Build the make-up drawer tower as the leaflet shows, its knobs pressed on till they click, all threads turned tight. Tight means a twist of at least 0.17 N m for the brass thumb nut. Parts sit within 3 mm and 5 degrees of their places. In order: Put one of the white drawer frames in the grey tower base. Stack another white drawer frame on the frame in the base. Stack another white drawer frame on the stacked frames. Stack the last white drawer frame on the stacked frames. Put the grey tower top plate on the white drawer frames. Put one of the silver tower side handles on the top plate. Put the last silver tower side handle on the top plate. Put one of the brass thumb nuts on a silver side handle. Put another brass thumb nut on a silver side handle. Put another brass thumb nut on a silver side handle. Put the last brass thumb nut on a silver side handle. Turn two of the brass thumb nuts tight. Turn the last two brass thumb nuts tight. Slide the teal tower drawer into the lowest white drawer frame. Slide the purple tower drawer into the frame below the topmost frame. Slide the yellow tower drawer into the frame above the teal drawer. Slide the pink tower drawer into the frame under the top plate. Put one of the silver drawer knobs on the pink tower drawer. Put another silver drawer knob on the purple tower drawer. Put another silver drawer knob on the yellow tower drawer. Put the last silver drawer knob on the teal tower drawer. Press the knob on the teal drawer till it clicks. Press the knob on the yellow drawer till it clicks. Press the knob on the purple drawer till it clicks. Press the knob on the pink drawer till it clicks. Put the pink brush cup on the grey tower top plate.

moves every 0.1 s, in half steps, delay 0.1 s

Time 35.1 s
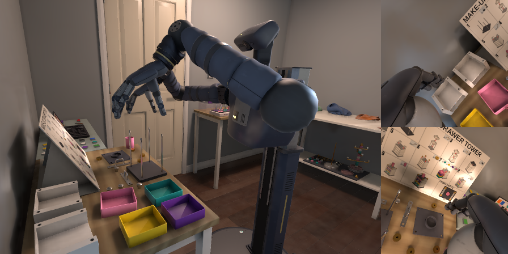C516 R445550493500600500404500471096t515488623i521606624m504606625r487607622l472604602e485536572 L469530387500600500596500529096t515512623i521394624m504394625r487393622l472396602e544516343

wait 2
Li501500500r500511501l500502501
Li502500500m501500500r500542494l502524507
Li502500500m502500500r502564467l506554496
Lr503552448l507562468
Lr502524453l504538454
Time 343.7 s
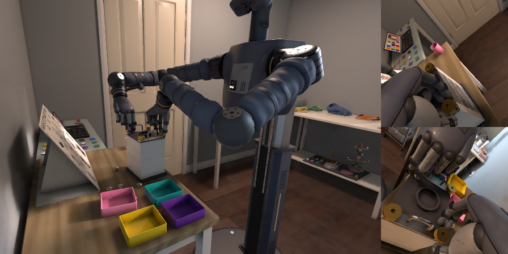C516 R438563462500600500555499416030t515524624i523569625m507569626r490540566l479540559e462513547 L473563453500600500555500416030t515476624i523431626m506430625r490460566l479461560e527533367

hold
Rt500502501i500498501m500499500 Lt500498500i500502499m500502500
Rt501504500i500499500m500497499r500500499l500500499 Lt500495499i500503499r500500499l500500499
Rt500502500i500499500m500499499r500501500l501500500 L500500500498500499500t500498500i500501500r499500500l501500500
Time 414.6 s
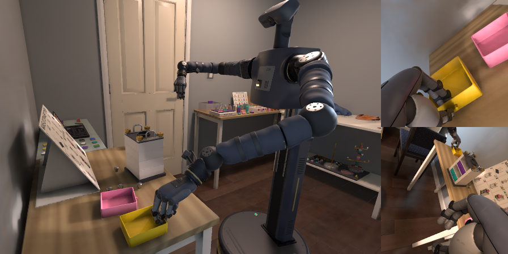C516 R489544592500600500492500400029t515525624i524569625m506569625r490540566l478540559e561496645 L484605377478596486582526552001t515463624i524446626m506446626r490460566l478461559e588532389

Lt501490496i498505497m499504497r500500498l501500498
Lt502484493i498507496m499507495r500500497
Li498508497l501500497
Lt502484494m499508496r500500497
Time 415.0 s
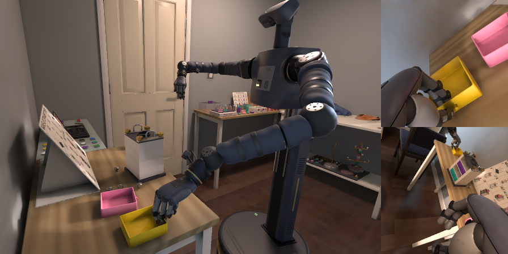C516 R489544592500600500492500400029t515525624i524569625m506569625r490540566l478540559e561496645 L484605377478596486582526552000t515461624i523447625m506447625r490460564l479461558e588532389

Lr500500497l501500498
Ll501500498
Lr500500497l500500498
hold
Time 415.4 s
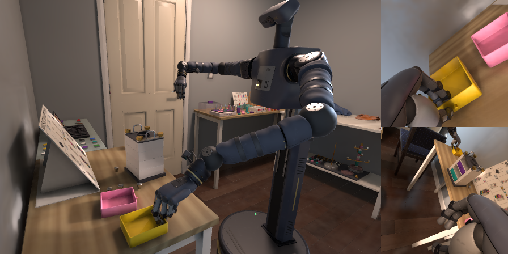C516 R489544592500600500492500400029t515525624i524569625m506569625r490540566l478540559e561496645 L484605377478596486582526552000t515461624i523447625m505447625r490460560l479460554e588532389

Lr500499497l500500498
L500498500
hold
Lr500499498l500499499
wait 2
L500486500m500507497r500499499l500499499
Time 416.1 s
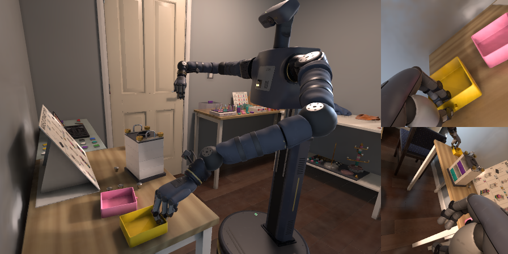C516 R489544592500600500492500400029t515525624i524569625m506569625r490540566l478540559e561496645 L484605377478596486582526552000t515461624i523447625m505447625r490459557l478460552e588532389

L500472500e502478488
L502454507
L511444519t501485494i498509496r499499500
L528452545501498498500
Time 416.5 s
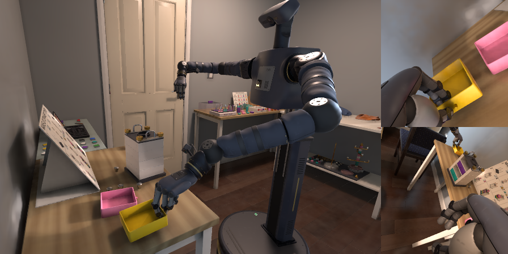C516 R489544592500600500492500400029t515525624i524569625m506569625r490540566l478540559e561497645 L484598378478596486581526552000t515460624i523447625m505447625r490458556l478459551e589528387

L541466571
L551482590500498500500
L555486595500496500500
L557490599e511506499
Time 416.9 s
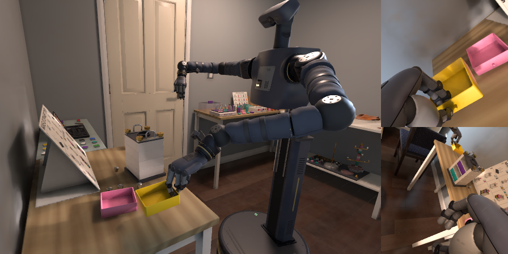C516 R489544592500600500492500400029t515525624i524569625m506569625r490540566l478540559e561497645 L493592394478597486581526553000t514461624i523448625m505447625r490457556l478459551e595526384

L557488599500498500500
L557488599500498500500
L555488601500496500500
L555488601
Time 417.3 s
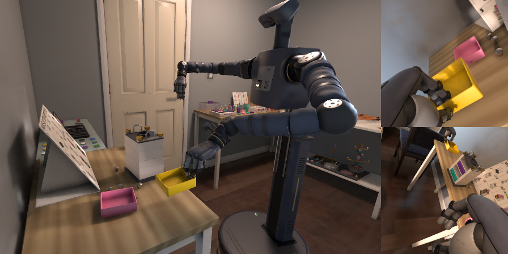C516 R489544592500600500492500400029t515525624i524569625m506569625r490540566l478540559e561497645 L505589414478596485579526555000t514461624i523448625m505447625r490457556l478459551e597528384

L555490601501498498500e477528522
L554490599501496498500e470532527
L552490598i498507497m500508495e463540537
L541492597498498499500e455546546
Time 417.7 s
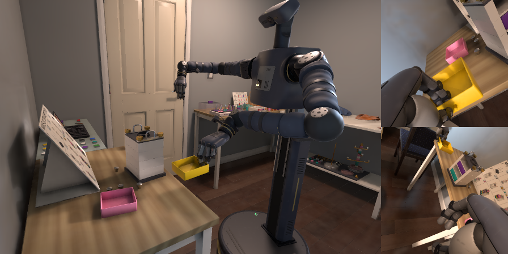C516 R489544592500600500492500400029t515525624i524569625m506569625r490540566l478540559e561496645 L517586435479597485578526557000t514461624i523448625m505447625r490457556l478459551e593535389

L522496594498498499500e448548556
L496498589500498500500e442546566
L477504584500498500500e438540571
L452508579500498500500e434530576
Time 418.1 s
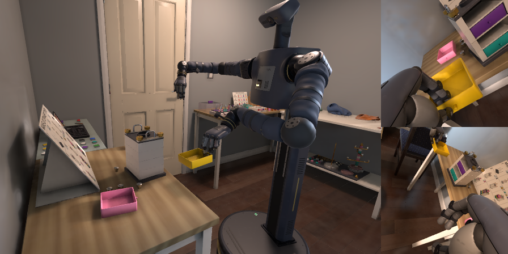C516 R489544592500600500492500400029t515525624i524569625m506569625r490540566l478540559e561497645 L520585455479596484577526558000t514460624i523447625m506447625r490457556l478459551e583545400

L432512576501498498500e433520580
L418514573501498498500e435514581
L415514571500498500500e439508582
L423512564e449502577
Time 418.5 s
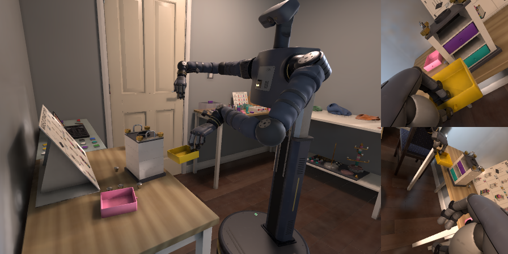C516 R489544592500600500492500400029t515525624i524569625m506569625r490540566l478540559e561497645 L506588471480597484576525559000t514460624i523447625m506447625r490457556l478459551e569550417

L433510554e459498567
L452506538e471498549
L471504523500498503500e483498530
L487502510
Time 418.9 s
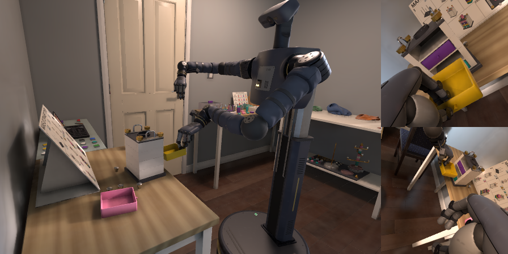C516 R489544593500600500492500400029t515525624i524569625m506569625r490540566l478540559e561497645 L493590481481597484576525560000t514460623i523447625m506447625r490457556l478459551e560550431

hold
hold
hold
L500500497
L497500495
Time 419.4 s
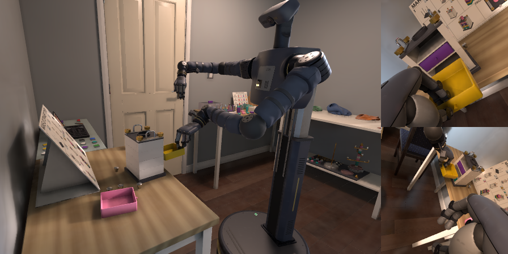C516 R489544592500600500492500400029t515525624i524569625m506569625r490540566l478540559e561496645 L492590482480597484575526560000t514460623i523447625m506447625r490457556l478459551e559549433

L493498492499500504500
L492498488499500507500
L488500486
L487500484499500504500
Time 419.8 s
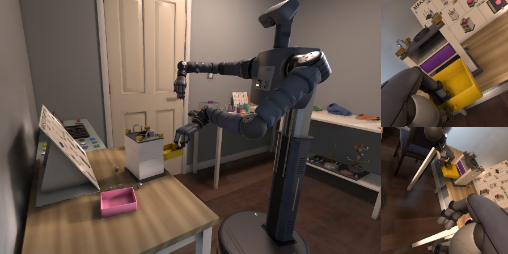C516 R489544592500600500492500400029t515525624i524569625m506569625r490540566l478540559e561496645 L490590480477596483575528560000t514460623i523447625m506447625r490457556l478459551e559549432

L484498485
L486498486
L489498488
L492500494
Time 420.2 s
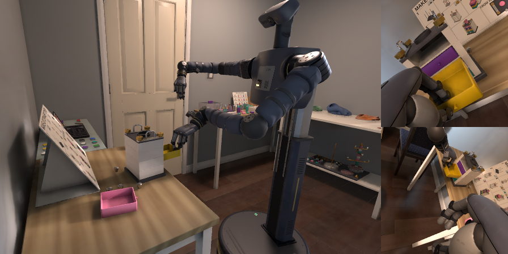C516 R489544592500600500492500400029t515525624i524569625m506569625r490540566l478540559e561496645 L487590477476595483574530560000t514460623i523447625m506447625r490457556l478459551e559549431

L495500496
hold
hold
hold
L492500494
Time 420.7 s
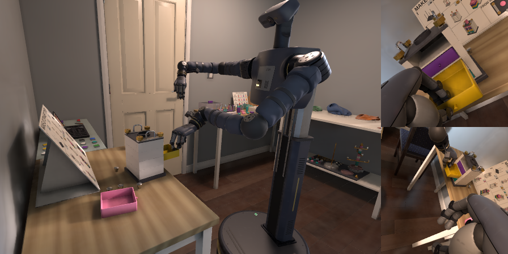C516 R489544592500600500492500400029t515525624i524569625m506569625r490540566l478540559e561496645 L486590476476595483574530560000t514460624i523447625m506447625r490457556l478459551e559548430

L483500486
L469500475
L461502472e491486493
L464502474e489486494
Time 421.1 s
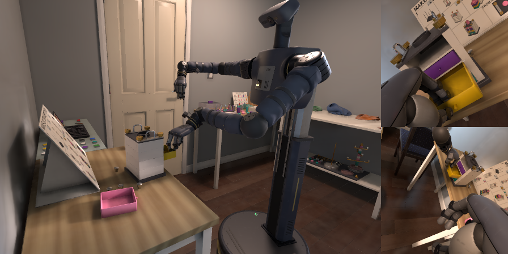C516 R489544592500600500492500400029t515525624i524569625m506569625r490540566l478540559e561496645 L482591473476595483574530560000t514460623i523447625m506447625r490457556l478459551e559547430

L477500481t501489496i499506498m500506497
L488498490t500496499i500502499m500502499
Lt500501500i500499500m500499500
Lt500502500i500498500m500498500
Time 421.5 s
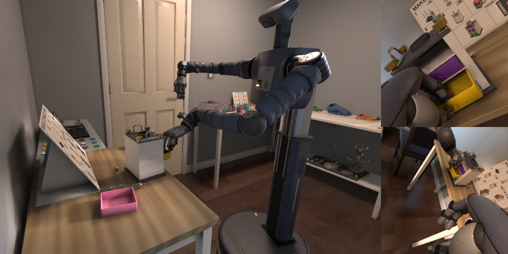C516 R489544592500600500492500400029t515525624i524569625m506569625r490540566l478540559e561497645 L477591470476595483574530560000t514461624i524447625m507446625r490457556l478459551e557545429

L502500501t500503500i500497500m500497500
Lt500504500i500496500m500496500
Lt500505500i500494500m500495500r500501502l500501501
Lt501503500m500496500r500502506l501502505
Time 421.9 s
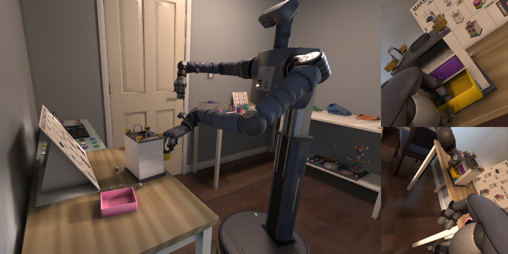C516 R489544592500600500492500400029t515525624i524569625m506569625r490540566l478540559e561497645 L477591470476595483574530560007t514465624i524443625m506442625r490457556l478459551e557545429

Lr500501504l501501504
Lr500501503l501501503
L500498500m500499500r500500502l500500502
L500486500
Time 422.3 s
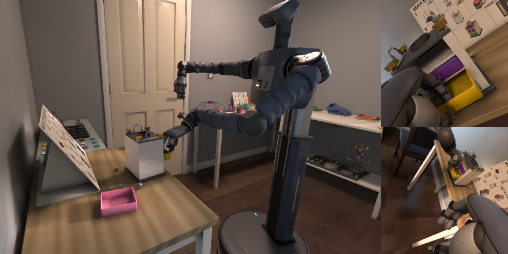C516 R489544592500600500492500400029t515525624i524569625m506569625r490540566l478540559e561497645 L477591470475595483574530560013t515467624i524439625m506439625r490459561l479460555e557545429

L503470500r500500502l500500502
L508450499498500503500r500500502
L517438501493500509500r500500502l501500502
L520454503485500516500r500500502e495488493
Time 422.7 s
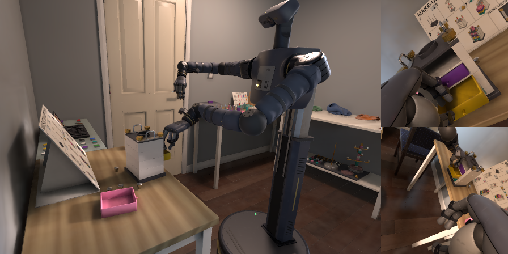C516 R489544592500600500492500400029t515525624i524569625m506569625r490540566l478540559e561497645 L478583470474595482574532560013t515467624i524439625m506439625r490459564l478461558e557544428

L520480503480500522500e497496500
L517496504477498525500l500500501
L519502505478500528500r500501501
L519508505478500528500
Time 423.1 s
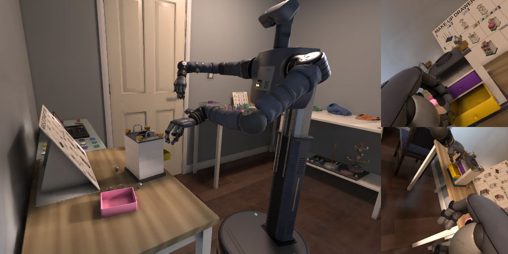C516 R489544592500600500492500400029t515525624i524569625m506569625r490540566l478540559e561497645 L482578470459585468566552554013t515467624i524439625m506439625r490459565l479461559e556543427

L517516504476500527500
L513534503476500527500
L509554502477500525500e525544533
L501570498481500523500e537558540
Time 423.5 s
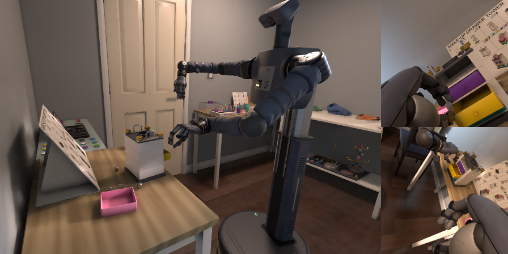C516 R489544592500600500492500400029t515525624i524569625m506569625r490540566l478540559e561497645 L484583470443569455554573543013t515467624i524439625m506439625r490460566l478461559e558547431

L493572492485500519500e533550542
L478548483491500511500
L464520471
L458504466
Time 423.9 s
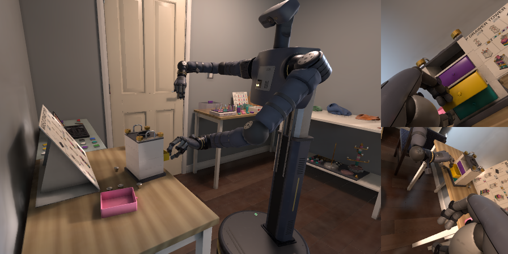C516 R489544592500600500492500400029t515525624i524569625m506569625r490540566l478540559e561496645 L481594468436557449545582536013t515467624i523439625m506439625r490460566l478461559e564556438

L462500467500500500500
L475500477
L487500487
L495500496
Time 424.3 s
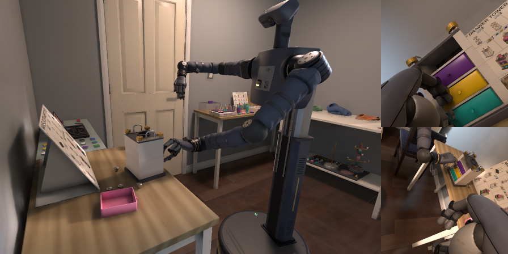C516 R489544592500600500492500400029t515525624i524569625m506569625r490540566l478540559e561496645 L474595462436557449545582536013t515467624i523439625m506439625r490460566l478461560e562555438

Lt500501501
Lm500499501
hold
Lm500498501
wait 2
L514492501501502498500i500498500m500497500
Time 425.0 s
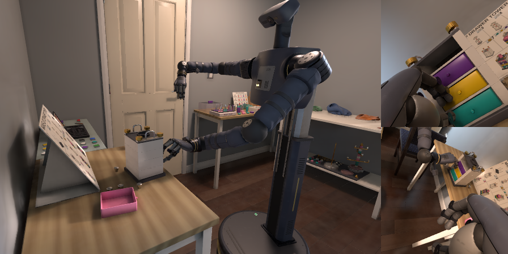C516 R489544592500600500492500400029t515525624i524569625m506569625r490540566l478540559e561496645 L474595462436557449545582536014t515468625i523439625m506439625r490460566l478461559e562555438

L535480505501502496500
L551480482505504491500i500499500m500499500e519490438
L556490440510506485500m500501500e533480404
L544496407513508480500e544470387
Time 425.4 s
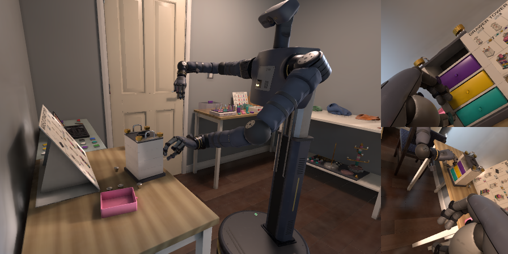C516 R489544593500600499492499400029t515525624i524569625m506569625r490540566l478540559e561497645 L480592461437560451548580536016t515468625i524438625m506436625r490460566l478461559e564554431

L524498399513510477500e546462391
L497498401514510476500e538452408
L474498405516512474500e528446423
L453498406517512473500e516442438
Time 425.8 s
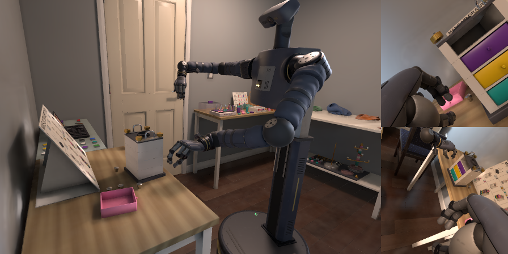C516 R489544592500600500492500400029t515525624i524569625m506569625r490540566l478540559e561497645 L486592441445574462563567540016t515468625i523438625m506438625r490460566l478461560e573546408

L441500404515512471500e505442453
L434498403518512471500e495444465
L433498405518512471500e488446477
L436498410517512473500e479450488
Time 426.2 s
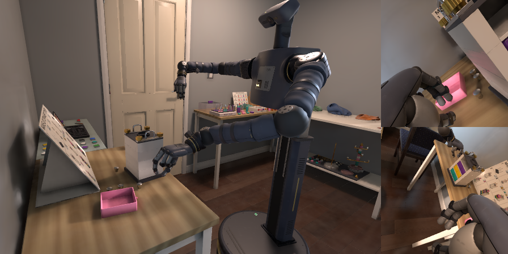C516 R489544592500600500492500400029t515525624i524569625m506569625r490540566l478540559e561497645 L474592422459588476578547540015t515468625i523438625m506438625r490460566l478461560e575534398

L443498421514512476500e470456499
L456498439511508483500e471468505
L470496461507506491500
L486500479505502494500
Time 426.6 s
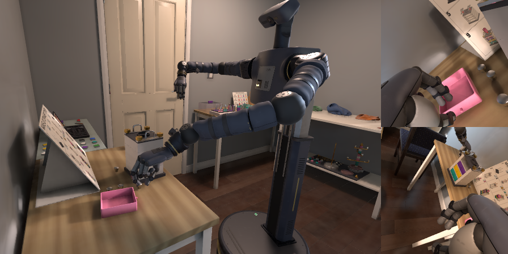C516 R489544592500600500492500400029t515525624i524569625m506569625r490540566l478540559e561497645 L463592406474596488588529538015t515468625i523438625m506438625r490460566l478461560e569525397

hold
L500500500
hold
hold
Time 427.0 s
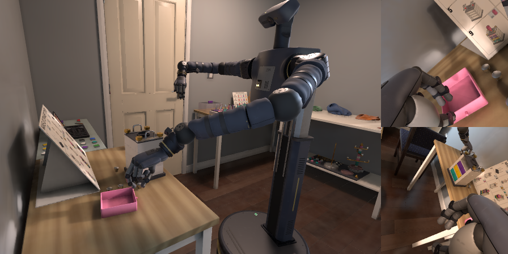C516 R489544592500600500492500400029t515525624i524569625m506569625r490540566l478540559e561497645 L461592403476597491589526538015t515468625i523438625m506438625r490460566l478461560e568523397

L498508499
L495520496
L492534494
L491546493
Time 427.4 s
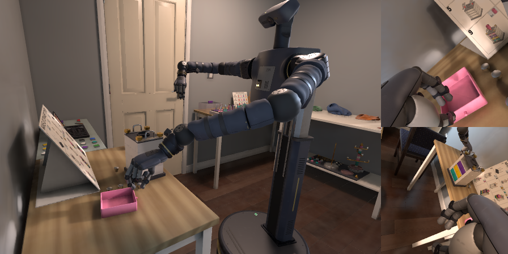C516 R489544592500600500492500400029t515525624i524569625m506569625r490540566l478540559e561497645 L460594403476597490589526538015t515468625i523438625m506438625r490460566l478461560e567524398

L492544491
L493536492
L495522493
L498514496
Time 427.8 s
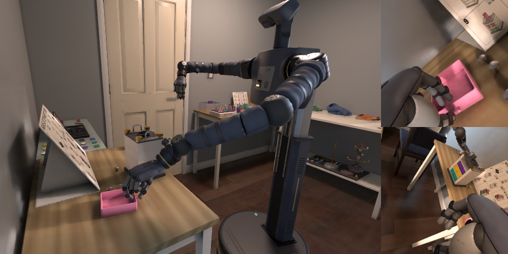C516 R489544592500600500492500400029t515525624i524569625m506569625r490540566l478540559e561497645 L459603401476597490589525538015t515468625i523438625m506438625r490460566l478461560e565529403

L498508499
hold
hold
Lt500498500m500501500
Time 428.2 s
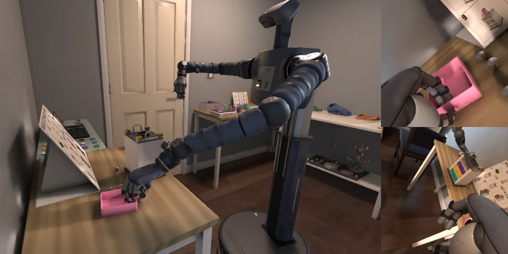C516 R489544592500600500492500400029t515525624i524569625m506569625r490540566l478540559e561497645 L458605401476597490589526538015t515468625i523438625m506438625r490460566l478461560e564531405

Lt500494500i500505500m500505500
Lt500494500
Lt500494500i500505500m500505500
Lt500494500i500505500m500505500
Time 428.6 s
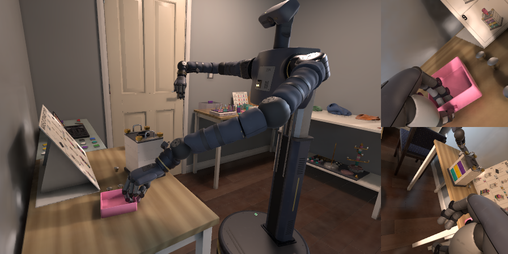C516 R489544592500600500492500400029t515525624i524569625m506569625r490540566l478540559e561497645 L458605401476597490589526538006t515463625i524442625m506442625r490460566l478461560e564531405

Lt500494500i500505500m500505500
Lt500497500i500505500m500506500
Lt501494498i500502499m500502499
Lt501487495i499504498m499505497r500499498l501500498
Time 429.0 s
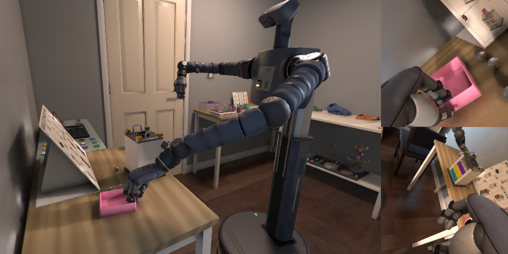C516 R489544592500600500492500400029t515525624i524569625m506569625r490540566l478540559e561497645 L458605401476597490589526538000t515461626i524446626m507446627r490460566l478461560e564530405

Lt502481492i498507496m499507495r500500497
Lt502481492i498508496m499508495l501500497
Li498509496m499509495r500500497
L500492500r500500497l501500498
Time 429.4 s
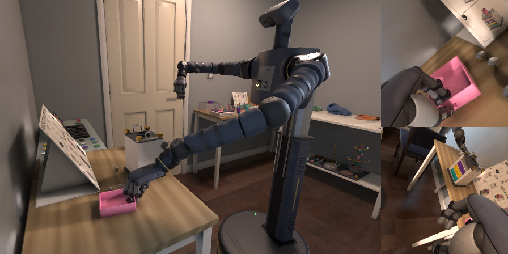C516 R489544592500600500492500400029t515525624i524569625m506569625r490540566l478540559e561497645 L458605401476597490589526538000t515458624i524445625m506445625r490460563l479461557e564531405

L500480500i498509497l500500498
L504462498r500500497l500500498
L510448500e514466470
L533448501r500499497l500499498
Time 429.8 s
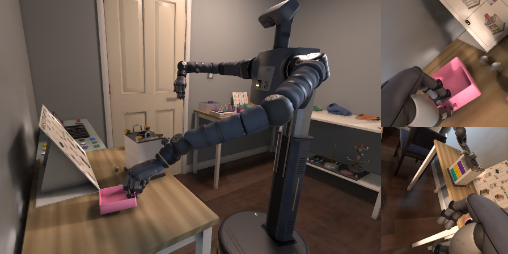C516 R489544592500600500492500400029t515525624i524569625m506569625r490540566l478540559e561497645 L459600401476597490589526538000t515458624i524445625m505445625r490460560l479461554e565529402

L562460503500498500500
L587476503500496500500
L602482504500496500500r500499498l500499498
L606488508500496500500e580484451
